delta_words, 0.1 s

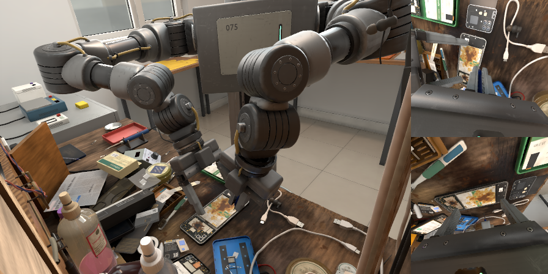R -20 382 430, 35 86 -36, 72 0 69, 92. L 25 366 390, -24 94 25, 65 35 -68, 8. Base. Camera 425, -5 47 88, 99 11 0

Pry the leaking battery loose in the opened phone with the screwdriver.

R down 16 tipaway 0 L left 3 down 13 away 3 cw 1 close 8 B500500500
